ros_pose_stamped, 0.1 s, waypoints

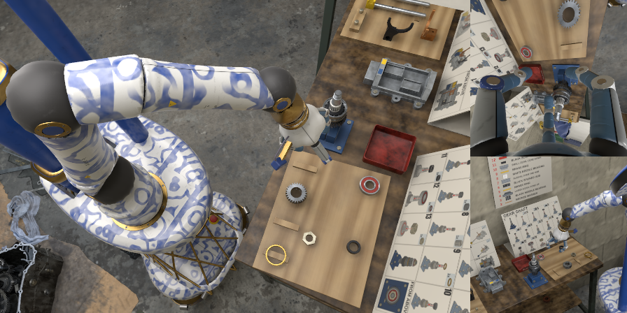R 398 313 198, 28 21 -94, -85 51 -13, 62, tips 0 -39 147, 34 20 147, -34 20 147. Base. Camera 511 -14 919, -32 27 -91, 83 55 -13
pose: {position: {x: 0.3979, y: 0.3128, z: 0.1984}, orientation: {x: -0.493, y: 0.852, z: 0.023, w: 0.176}}
gripper: {position: 0.0618}
thumb: {thumb_x: 0.0000, thumb_y: -0.0386, thumb_z: 0.1468}
index: {index_x: 0.0338, index_y: 0.0198, index_z: 0.1469}
middle: {middle_x: -0.0337, middle_y: 0.0196, middle_z: 0.1465}
base: {forward: 0.0000, left: 0.0000, turn_left: 0.000}

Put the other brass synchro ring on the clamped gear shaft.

pose: {position: {x: 0.4064, y: 0.2475, z: 0.1604}, orientation: {x: -0.504, y: 0.844, z: 0.020, w: 0.185}}
gripper: {position: 0.0615}
thumb: {thumb_x: 0.0000, thumb_y: -0.0382, thumb_z: 0.1468}
index: {index_x: 0.0329, index_y: 0.0192, index_z: 0.1468}
middle: {middle_x: -0.0333, middle_y: 0.0190, middle_z: 0.1464}
base: {forward: 0.0001, left: 0.0001, turn_left: 0.000}
